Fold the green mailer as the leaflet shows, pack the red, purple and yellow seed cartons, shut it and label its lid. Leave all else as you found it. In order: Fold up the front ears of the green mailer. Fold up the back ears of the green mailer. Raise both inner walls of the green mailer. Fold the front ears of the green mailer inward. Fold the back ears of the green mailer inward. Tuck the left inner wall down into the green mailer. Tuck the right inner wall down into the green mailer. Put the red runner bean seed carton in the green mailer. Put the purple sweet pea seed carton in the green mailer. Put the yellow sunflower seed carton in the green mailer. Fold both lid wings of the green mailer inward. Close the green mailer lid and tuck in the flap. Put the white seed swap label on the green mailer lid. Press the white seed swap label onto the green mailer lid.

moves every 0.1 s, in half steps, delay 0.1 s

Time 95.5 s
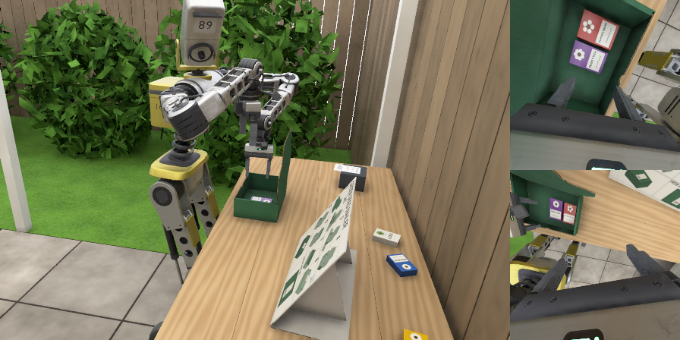C523 R500601549500600500529500404110e463571493 L509658612498599489400498501070e541578679

L483486565517482497500
L491494536
hold
L500500500502500501500
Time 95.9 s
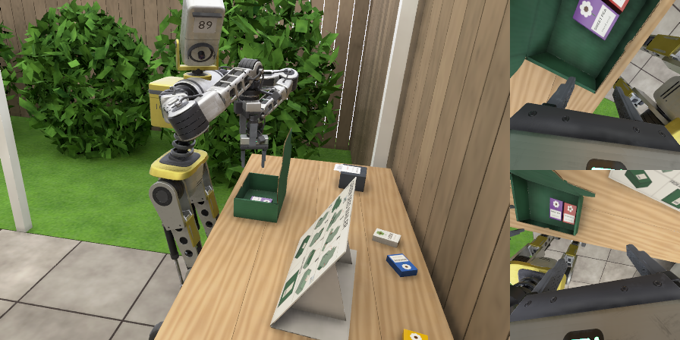C523 R500601549500600500529500404110e463571493 L506656624500600499401500489070e540576683

hold
L500500500
hold
hold
hold
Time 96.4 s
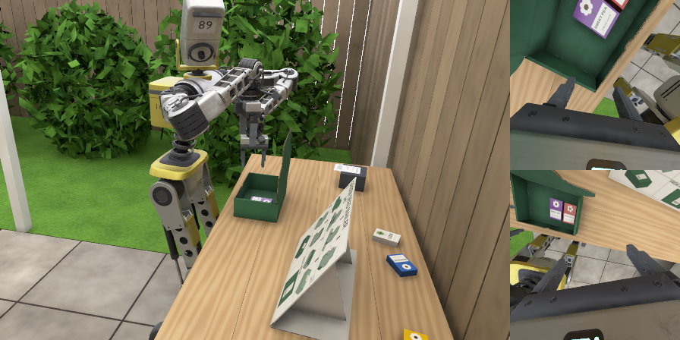C523 R500601549500600500529500404110e463571493 L506656624500600500401500489070e540576683

L499502502
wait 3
B499500501
B499500506
B499500513
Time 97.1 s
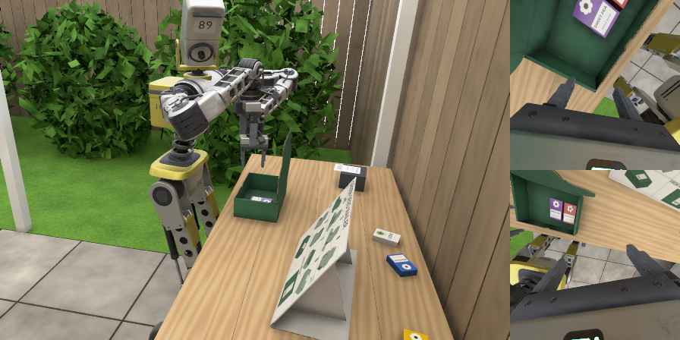C523 R500601549500600500529500404110e464571493 L506656624500600500401500489070e539576684

B499500519
B498500525
B497500532
B497500538
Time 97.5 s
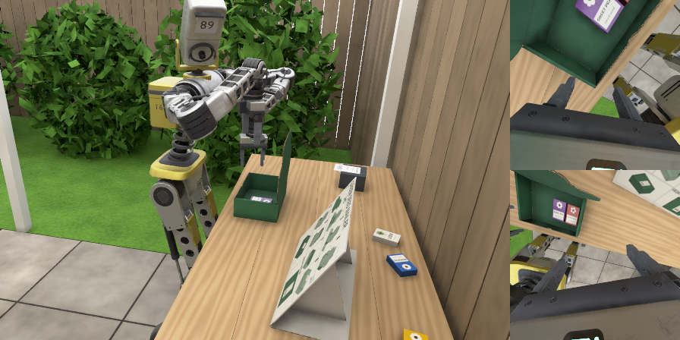C523 R504601554500600500535500406110e472571496 L505656629500600500402500483070e534576691

R501500503 B497500544
B497500549
B496500554
B495500559
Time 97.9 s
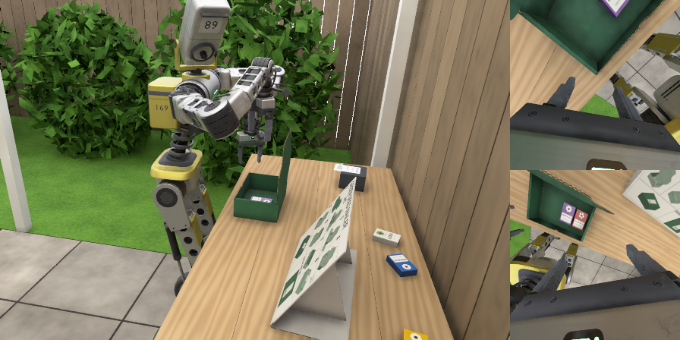C523 R512601564500600500548500412110e489571502 L502656638500600500405500469070e521576704

B495499564
L499500502 B495499568
Le501490498 B495500571
B494500574
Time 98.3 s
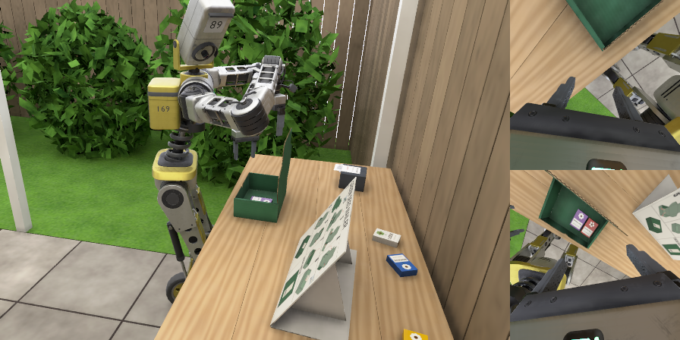C523 R519601579500600500564500424110e510571515 L495656650500600500413500451070e500575719

L500498500500498500500 B494500577
R500500500 B494499580
B494499581
B494499582
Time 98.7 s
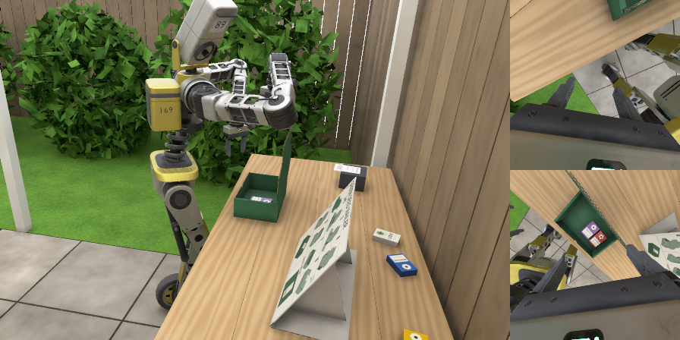C523 R524601599500600500581500441110e531571535 L484656662500600500428500431070e471575730

B494500583
B494500584
B494500584
B494499583
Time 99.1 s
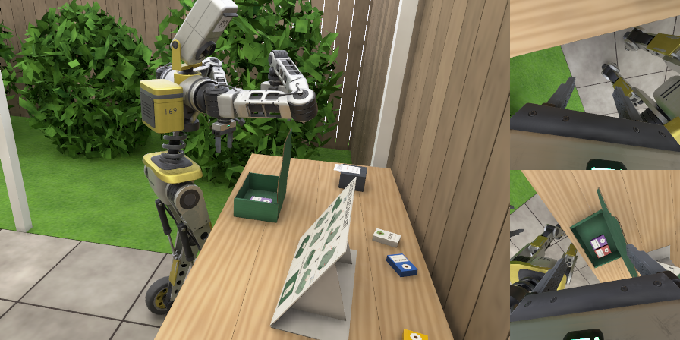C523 R524601622500600500593500464110e548571561 L469656672500600500448500415070e440575735

B494499581
B494500579
B494500577
B494500574
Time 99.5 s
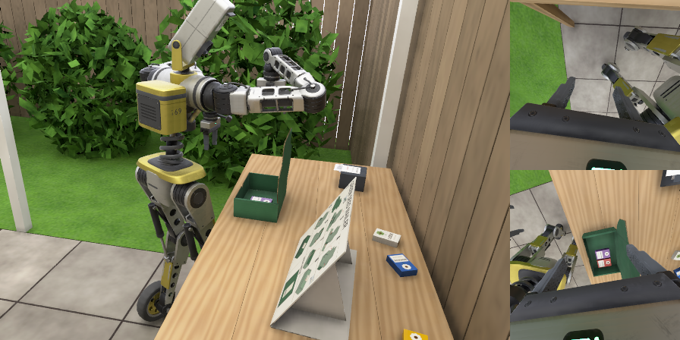C523 R519601642500600500599500488110e556571589 L453656678500600500471500404070e409575731

B495499571
B495499567
B495500563
B495500558
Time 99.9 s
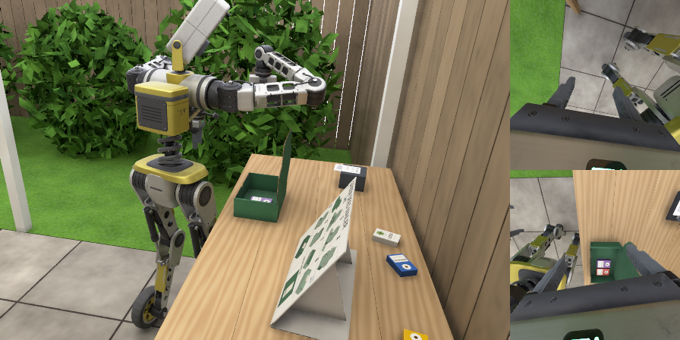C523 R510601659500600500600500509110e558571614 L438656679500600500492500400070e385575723

B496500553
B497500548
B497500543
B497500537
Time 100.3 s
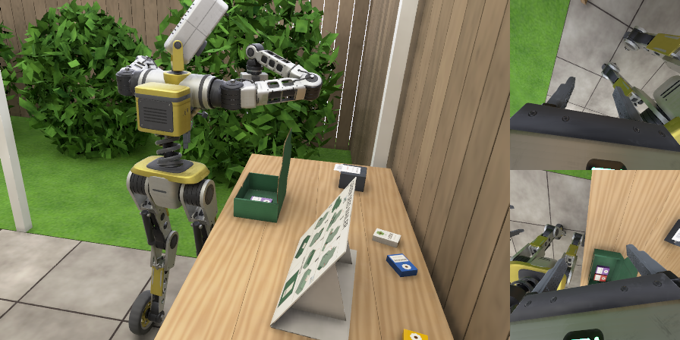C523 R501601670500600500597500525110e556571632 L427656678500600500508500400070e368575713

R501500498 B498500531
B498500525
L502500501500502500500 B499500518
B499500512
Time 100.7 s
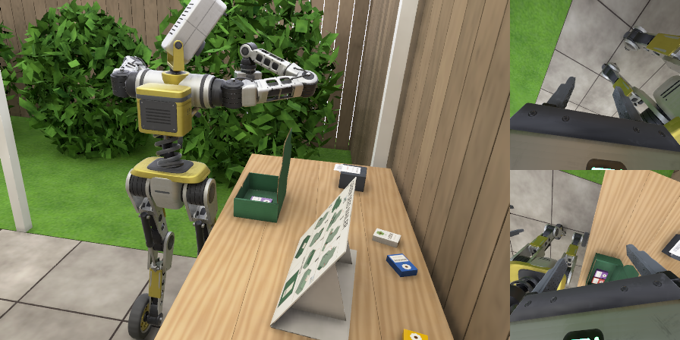C523 R496601675500600500594500533110e554571641 L421656677500600500516500401070e360575707

R501500498
B497500501
B490500500
R500498500 B481500500
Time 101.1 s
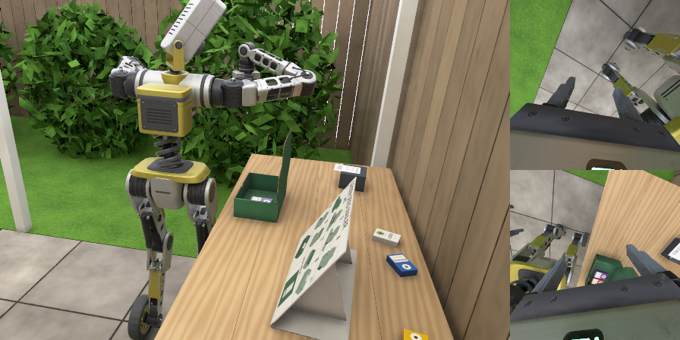C523 R495601675500600500594500535110e553571640 L420656676500600500517500401070e359575705

B473500500
B466500500
B459500500
L501500498 B452500501
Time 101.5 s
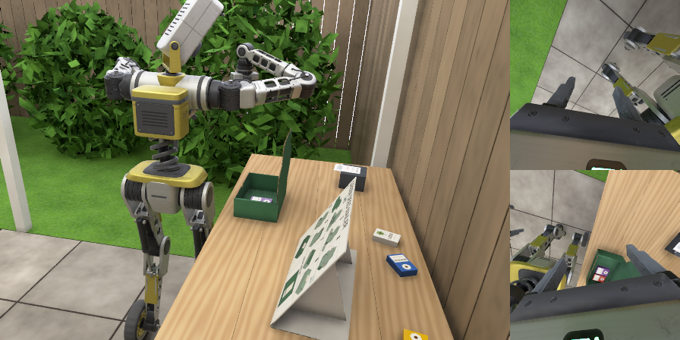C523 R493601662500600500594500535110e551571626 L418656663500600500517500401070e357575691

B446500501
B442500500
B438500500
B434500500
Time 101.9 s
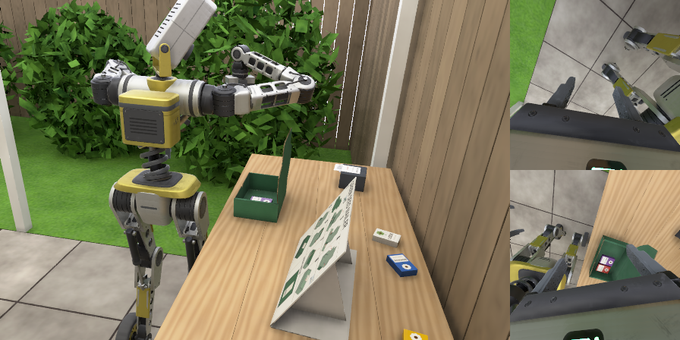C523 R488601638500600500594500535110e546571601 L413656639500600500517500401070e352575666

B432500501
B431500501
B431500500
B431500500
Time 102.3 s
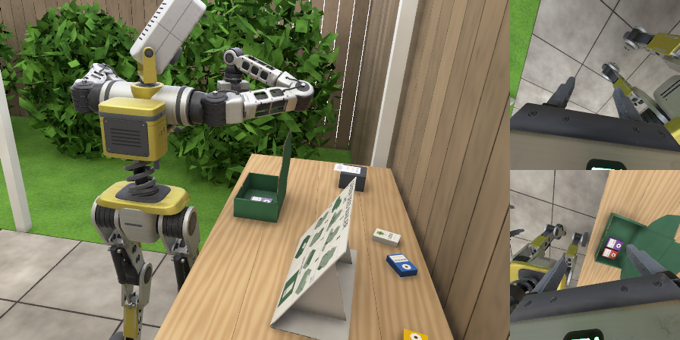C523 R483601609500600500594500535110e541571572 L408656609500600500517500402070e347575636

B433500500
B436500500
B440500500
B444500501
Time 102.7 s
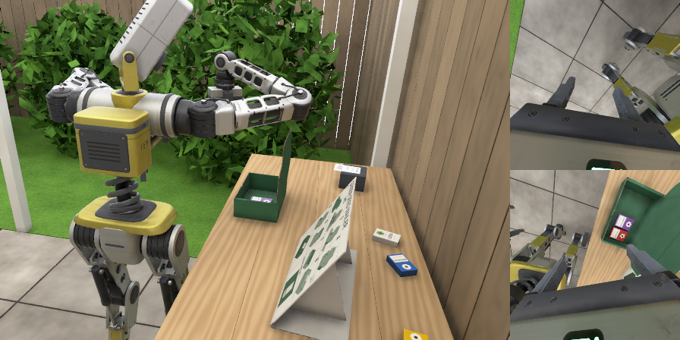C523 R478601580500600500594500535110e536571543 L403656580500600500517500402070e342575607

B449500501
B455500500
B462500500
B469500500
